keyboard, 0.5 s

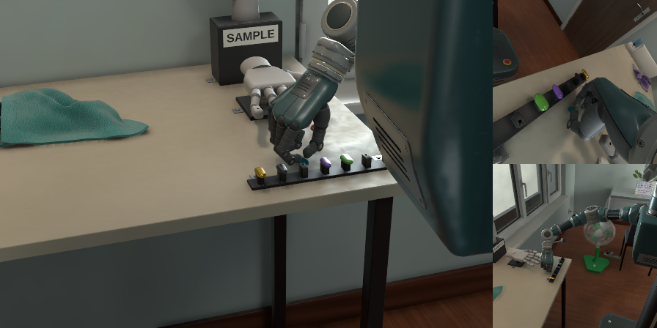R 73 530 1033, -5 100 7, -76 0 -66, 1, tips 18 34 105, 19 57 107, 6 44 74, -10 40 66, -21 39 59. Base. Camera 534, -1 46 89, 100 2 0

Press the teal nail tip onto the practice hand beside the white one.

> f4 w1 x1 thumb 0 -1 1 index 0 2 1
